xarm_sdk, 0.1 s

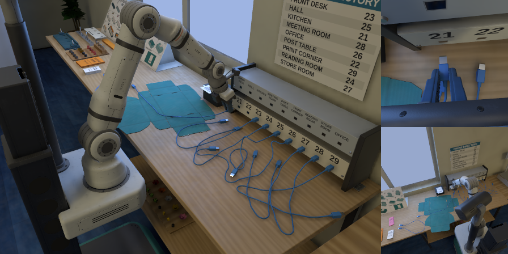R 631 33 70, 41 0 -91, 0 -100 0, 14. Base. Camera -147 -878 745, 45 71 -55, 84 -54 0
arm.set_servo_cartesian([631.1, 32.7, 69.8, -180.0, -24.5, 0.1])
arm.set_gripper_position(106)
base.move(0.0, 0.0, 0.0)

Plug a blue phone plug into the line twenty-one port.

arm.set_servo_cartesian([635.5, 32.9, 71.2, -180.0, -24.7, 0.2])
arm.set_gripper_position(0)
